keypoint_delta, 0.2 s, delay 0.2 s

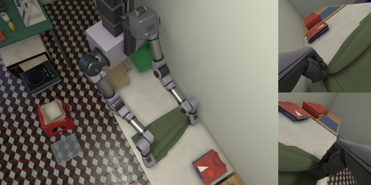R 171 1559 121, 3 100 6, 51 4 -86, 0, tips 13 37 124, 21 50 125, 5 50 125, -11 47 122, -28 48 109. L 472 1595 408, -11 99 9, -49 -13 86, 0, tips 11 -37 124, 20 -48 125, 5 -52 127, -11 -47 122, -28 -49 110. Base. Camera 1641, 5 93 37, 100 -6 0

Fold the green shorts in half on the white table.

R515543487485498505483500504t509546471i498473485m500486492r500500500l500500500 L507512490494497515494499516t511454471i498527485m500517491r500500500l500500500 B500500500
